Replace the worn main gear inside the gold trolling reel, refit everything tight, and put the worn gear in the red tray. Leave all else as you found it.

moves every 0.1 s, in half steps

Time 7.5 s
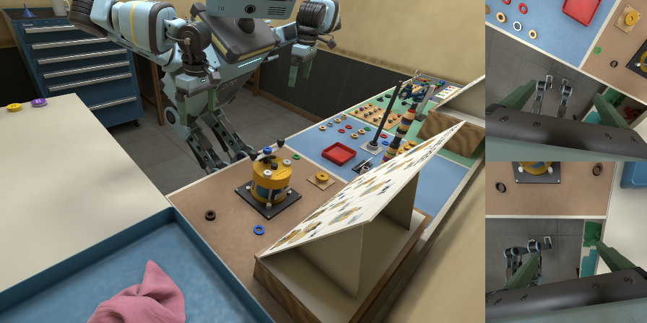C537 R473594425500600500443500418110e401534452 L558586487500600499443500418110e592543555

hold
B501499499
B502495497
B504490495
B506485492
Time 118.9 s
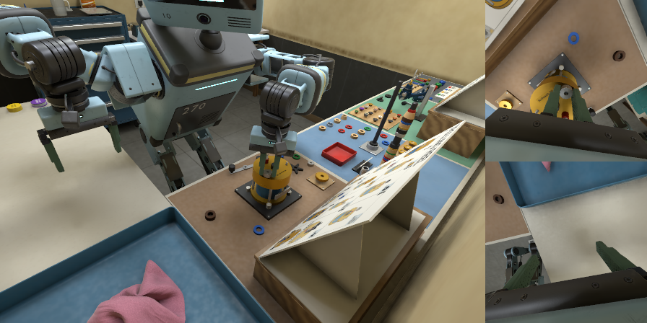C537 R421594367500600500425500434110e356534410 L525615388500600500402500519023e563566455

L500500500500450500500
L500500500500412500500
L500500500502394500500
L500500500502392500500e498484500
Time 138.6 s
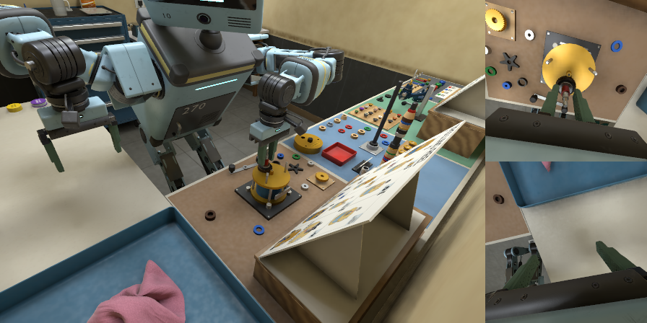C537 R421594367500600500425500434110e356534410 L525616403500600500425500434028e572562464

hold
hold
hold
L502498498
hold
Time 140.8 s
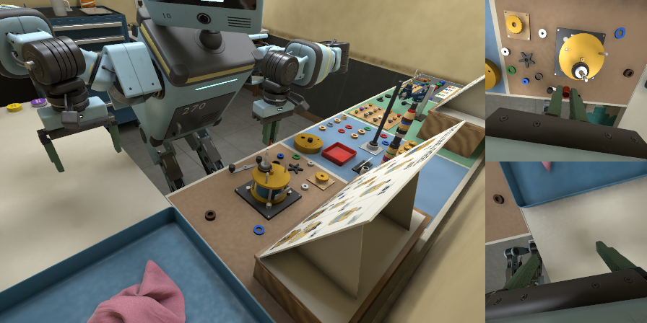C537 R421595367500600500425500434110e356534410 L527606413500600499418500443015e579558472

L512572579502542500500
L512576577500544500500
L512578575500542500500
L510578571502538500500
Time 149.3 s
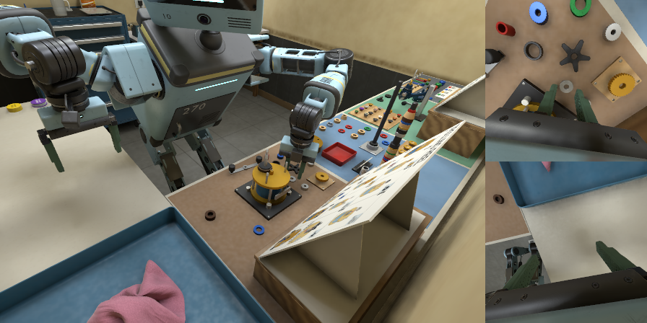C537 R421594367500600500425500434110e356534410 L551638417500600500593500462034e588567483

L479412489500566500503
L469406484500588500500e483456487
L463406480500598500500
L459412478500602500500
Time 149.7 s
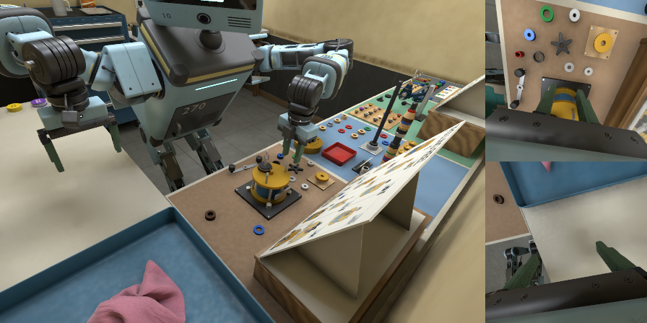C537 R421594367500600500425500434110e356534410 L545618413500600500554500416037e584558480

L455420478500606500504
L449424473500606500500
L443442471500598500500e458480456
L441472469500586500500e460490458
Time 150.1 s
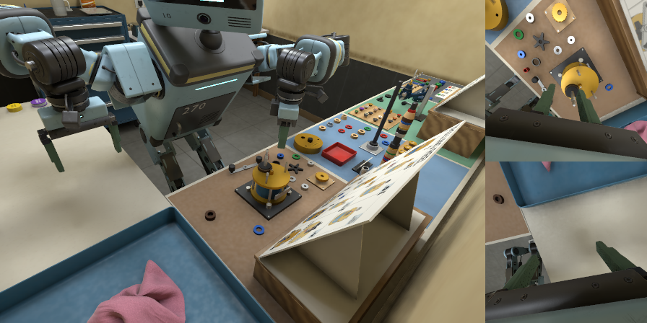C537 R421595367500600500425500434110e356534410 L533601407500600500478500402041e576553471

L451512474500576500500e470514460
L465558480500572500500e484538467
L481580489500560500500e497548480
L492574496500540500500e503544488
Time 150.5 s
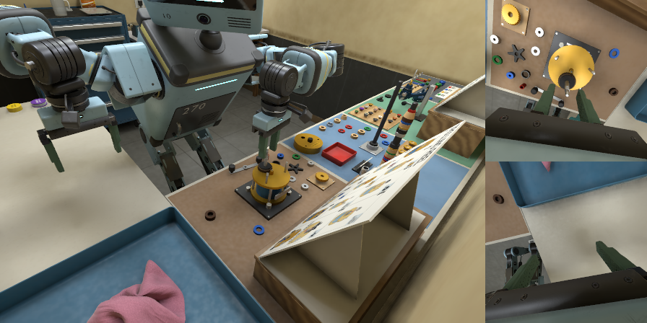C537 R421595367500600500425500434110e356534410 L525611403500600500431500427041e572560464

L498554498500520500500e504528496
L500538500
L500522502
hold
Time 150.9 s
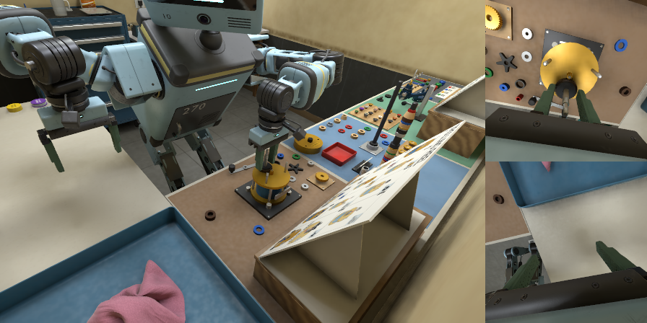C537 R421594367500600500425500434110e356534410 L525620403500600500425500434041e572564463

hold
hold
L500500498500500500483
hold
hold
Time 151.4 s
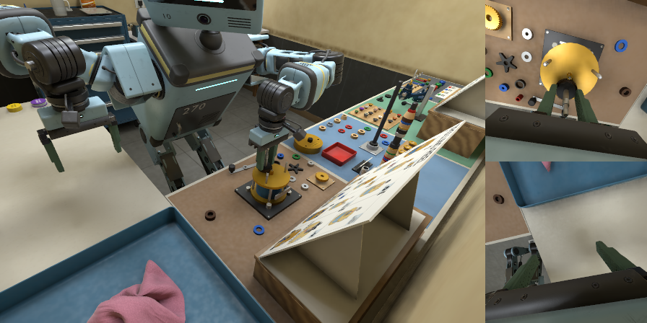C537 R421594367500600500425500434110e356534410 L525620403500600500425500434035e572564463

hold
L500492500
L500474500
L500458500
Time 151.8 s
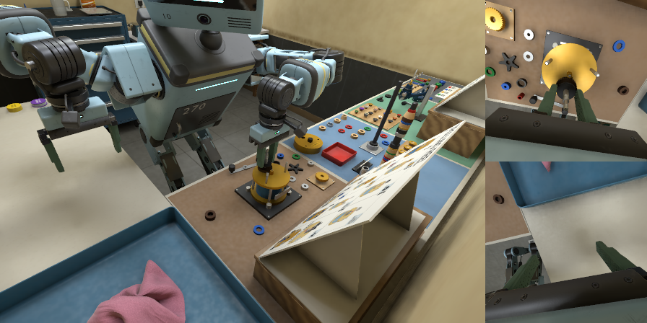C537 R421594367500600500425500434110e356534410 L525616403500600500425500434034e572563464

L500450500
L500446500
L500446500
L492454502
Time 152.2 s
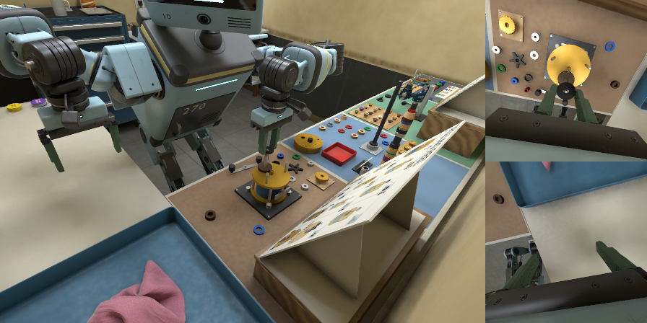C537 R421594367500600500425500434110e356534410 L525605403500600500425500434034e571558464

L482466505
L465492510
L447526515
L437554517
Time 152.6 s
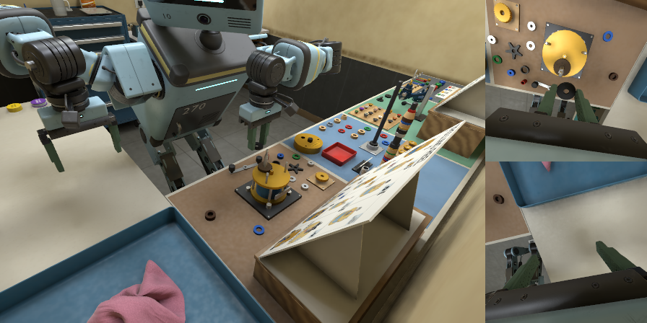C537 R421594367500600500425500434110e356534410 L516606405500600500425500434034e568556462

L435570517e483526477
L439580517e481532475
L447586515e481536475
L453590512e481542477
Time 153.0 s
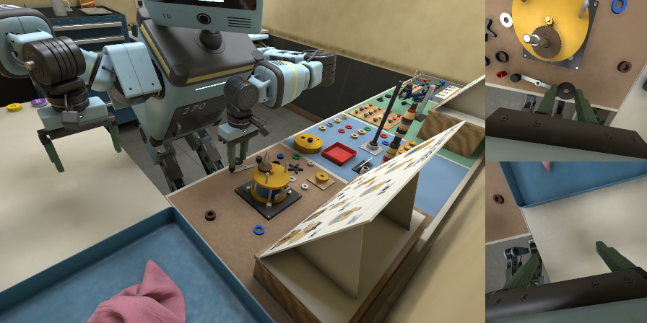C537 R421595367500600500425500434110e356534410 L503624409500600500425500434034e564563457

L464590508e485544481
L476584507
L488570503
L498548500
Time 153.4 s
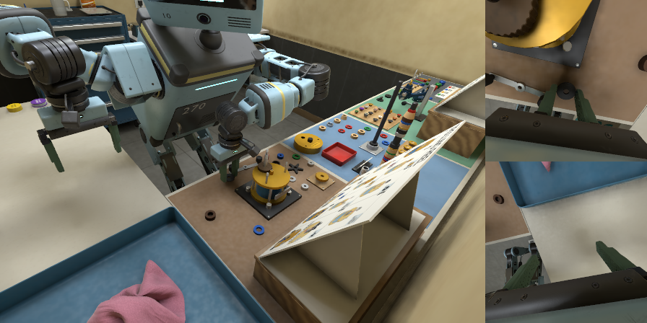C537 R421595367500600500425500434110e356534410 L498641410500600500425500434034e561572453

L500532500
L500520500
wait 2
L500500500
hold
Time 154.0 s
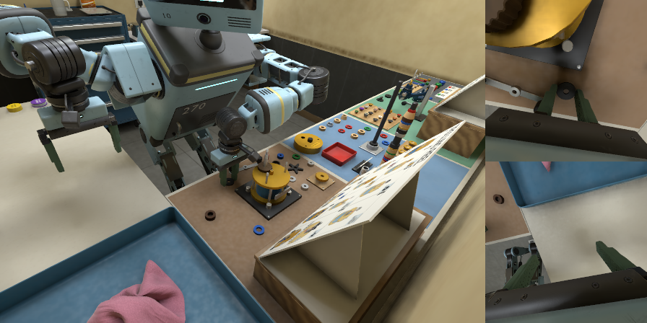C537 R421594367500600500425500434110e356534410 L498644410500600500425500434034e561575453

hold
hold
L500500500500500500510
L500500500500500500508
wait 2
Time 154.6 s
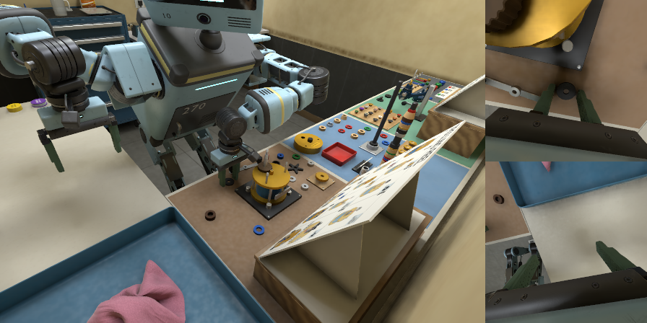C537 R421594367500600500425500434110e356534410 L498644410500600500425500434042e561575453

L500494500
L500478500
L504462498
L510446497500498500503
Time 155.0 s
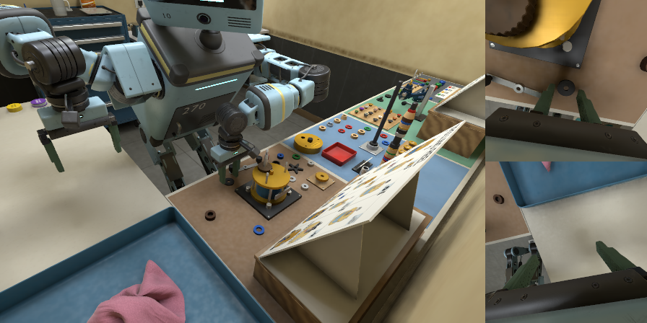C537 R421594367500600500425500434110e356534410 L499640410500600500425500434042e561573453

L524434493500498500507
L543428488500500500500
L559426485500502500505
L571432482
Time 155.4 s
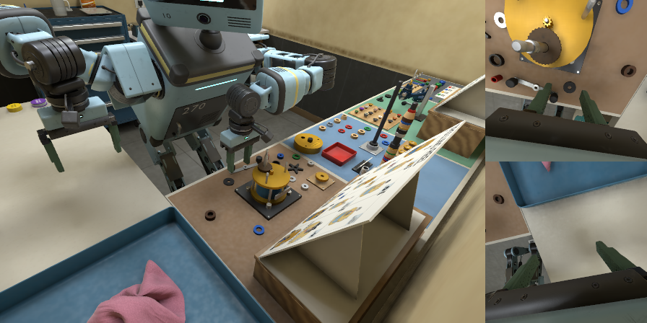C537 R421595367500600500425500434110e356534410 L507624408500600500425500434054e566565458

L575444480
L573464480
L561486483
L537514490
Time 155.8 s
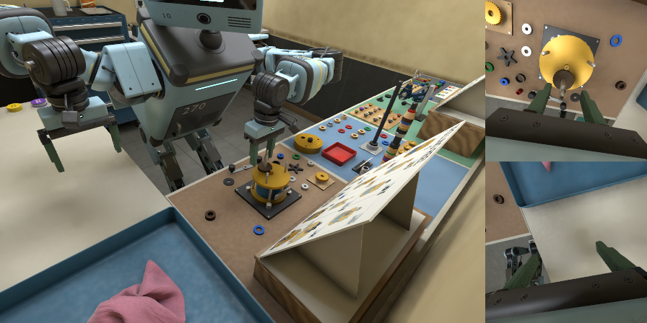C537 R421594367500600500425500434110e356534410 L523616403500600500425500434054e572562463

L516532495
L504532498e502506500
L502522500e502502502
hold
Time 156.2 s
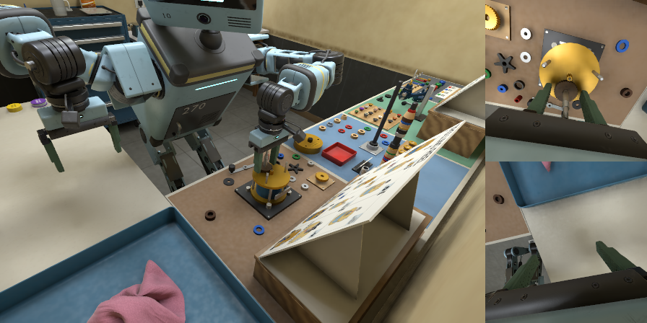C537 R421594367500600500425500434110e356533410 L525622403500600500425500434054e573564463

hold
hold
L498500500
hold
L500502500
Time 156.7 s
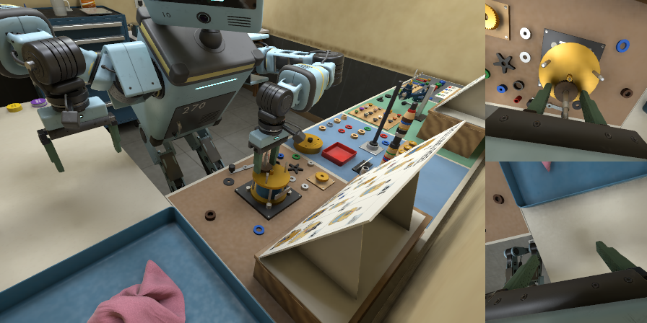C537 R421595367500600500425500434110e356533410 L525622403500600500425500434054e572565463

L500502500
hold
L500500500500500500478
hold
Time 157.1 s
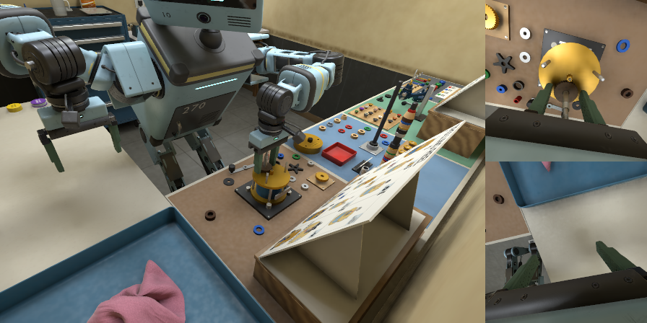C537 R421594367500600500425500434110e356533410 L525622403500600500425500434052e573565463

hold
hold
L500498500
L500484500
L500466500
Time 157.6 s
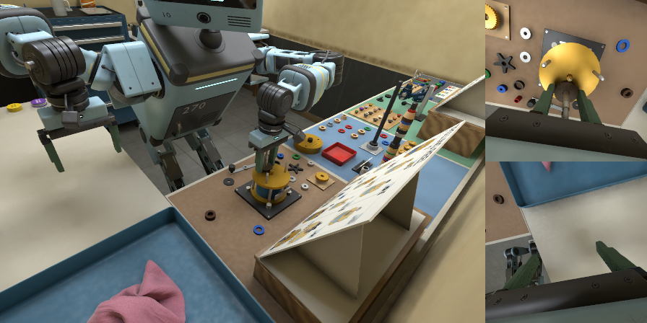C537 R421595367500600500425500434110e356533410 L525621403500600500425500434043e572564463

L500450500
L500442500
L498440500
L500442500
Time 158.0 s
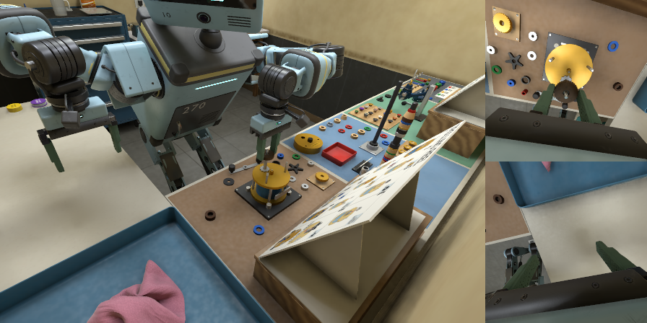C537 R421594367500600500425500434110e356533410 L525609403500600500425500434043e571558464

L508438506
L519436515
L545454530
L574476550
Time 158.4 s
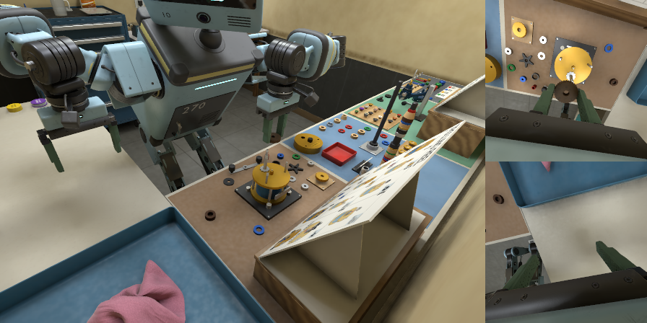C537 R421595367500600500425500434110e356533410 L530597406500600500425500434043e574553469

L587500560e560504575
L589518561e560516581
L587528558e554522581
L587534558e548526580
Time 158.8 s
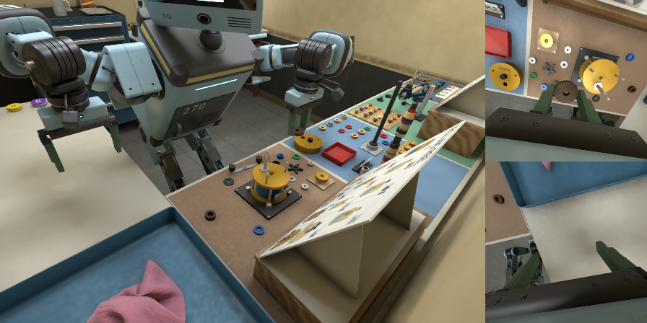C537 R421595367500600500425500434110e356534410 L549600420500600500425500434043e587556486

L585538556e542530580
L585544556e536532580
L581546556e530532580
L581546556500500500500e524534577
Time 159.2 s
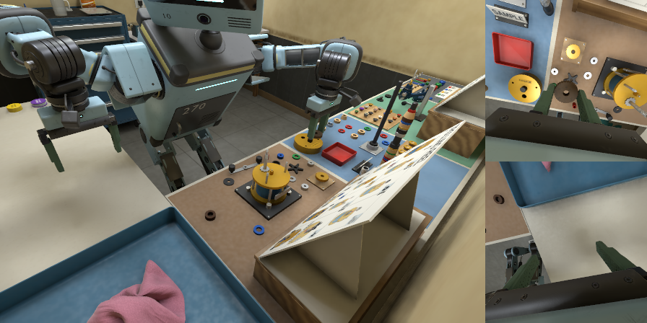C537 R421594367500600500425500434110e356534410 L568609432500600500425500434043e595563504

L581550554e520532577
L581550554e512532573
L580552552e509530571
L578556552e505528566
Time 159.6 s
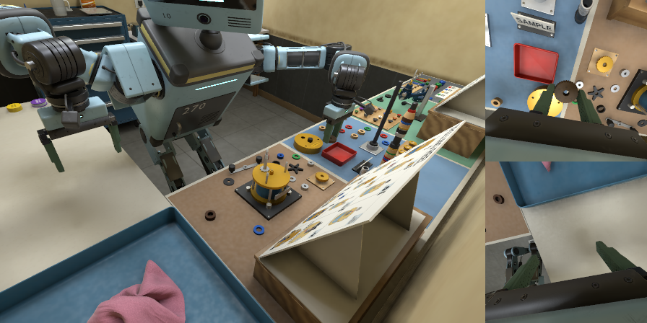C537 R421595367500600500425500434110e356534410 L586620444500600500425500434043e598570520

Re500498500 L574556550e501524558
L568554545
L550548533
L527540519
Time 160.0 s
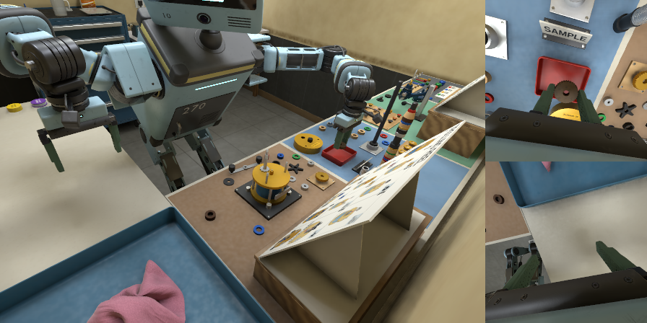C537 R421594367500600500425500434110e356534410 L600633454500600500425500434043e598576531

L510522506
hold
L500500500
L500498500
hold
L500508500
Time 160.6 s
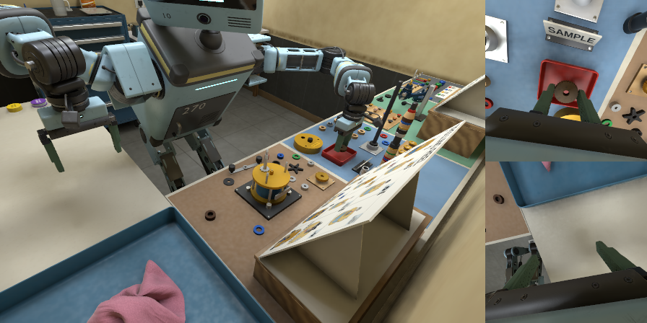C537 R421594367500600500425500434110e356534410 L602635455500600500425500434043e598577532

L500520500
L500526500
L500526500
L500522500
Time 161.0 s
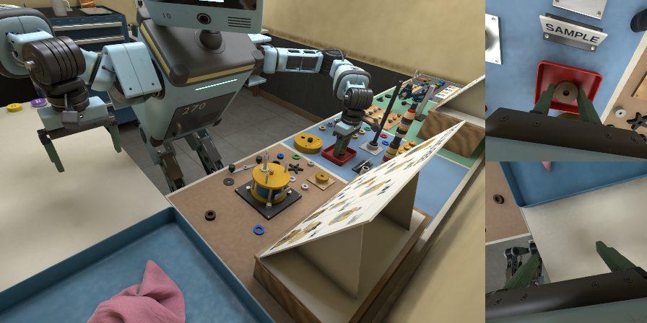C537 R421594367500600500425500434110e356534410 L602640455500600500425500434043e598579532

L500518498
L500510498
hold
hold
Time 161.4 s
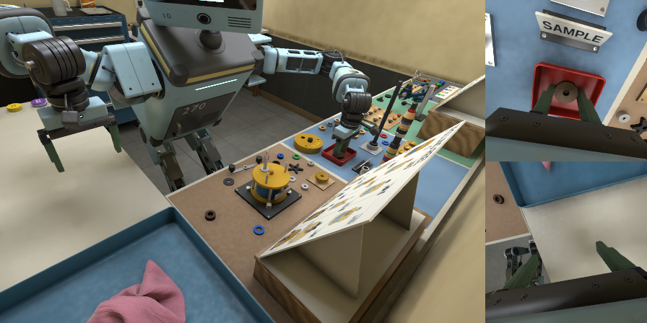C537 R421594367500600500425500434110e356534410 L602643455500600500425500434043e598580531

L498500502500500500512
hold
L500500500
hold
hold
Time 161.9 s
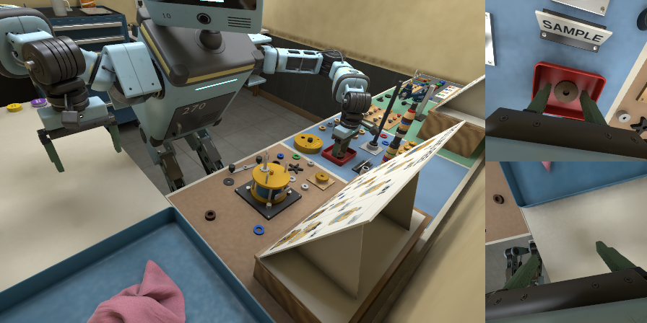C537 R421594367500600500425500434110e356534410 L602643455500600500425500434055e598580531

L500486500
L500468500
L498456498
L496452496
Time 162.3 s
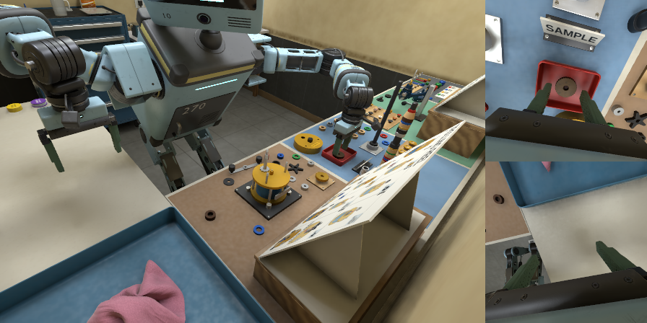C537 R421594367500600500425500434110e356534410 L602637455500600500425500434055e598578532

L483460475e501478474
L467472448
L452484427
L444492417
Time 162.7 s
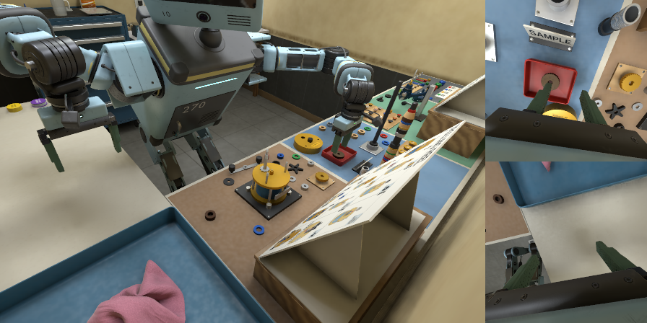C537 R421595367500600500425500434110e356533410 L595631445500600500425500434055e598575522

L440498413
L440504413e487494405
L442510415
L446516421
